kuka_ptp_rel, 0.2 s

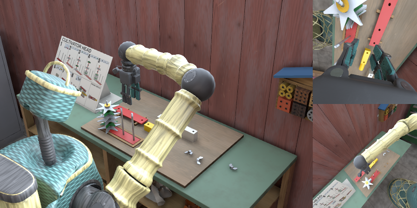R joints 128 13 72 96 -53 -81 -11, 641 144 183, -1 0 -100, 100 -9 -1, 43. Torso joints 473. Camera -588 -949 1194, 67 52 -54, 60 -80 -3

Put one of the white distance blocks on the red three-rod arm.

PTP_REL {A1 -1.50, A2 2.87, A3 -1.97, A4 0.22, A5 -2.06, A6 0.50, A7 -2.91}
